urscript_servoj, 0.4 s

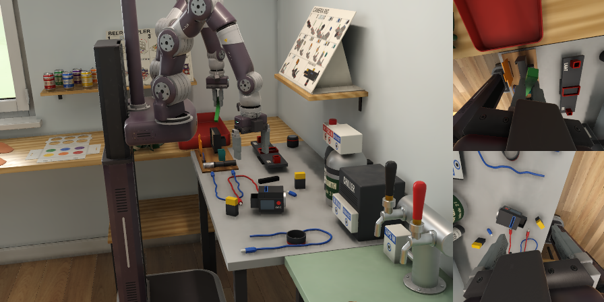R joints 38 10 25 120 0 25 32, 292 -367 233, -1 0 -100, -93 -35 0, 94. L joints 38 13 22 122 0 23 32, 292 370 228, 0 -1 -100, 95 -33 0, 15. Torso joints 740. Base. Camera -21 -1933 766, 14 94 -31, 99 -16 -4
servoj([0.6580, 0.1799, 0.4435, 2.0904, -0.0011, 0.4335, 0.5511]) # right
rq_move(0) # right
servoj([0.6644, 0.2319, 0.3846, 2.1243, 0.0085, 0.4048, 0.5660]) # left
rq_move(214) # left
set_torso([0.740])
set_base([0.000, 0.000, 0.0000])

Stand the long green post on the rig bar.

servoj([0.6573, 0.1822, 0.4433, 2.0880, -0.0002, 0.4339, 0.5511]) # right
servoj([0.6612, 0.2337, 0.3839, 2.1223, 0.0045, 0.4064, 0.5728]) # left
rq_move(229) # left
set_base([-0.045, -0.035, 0.2235])
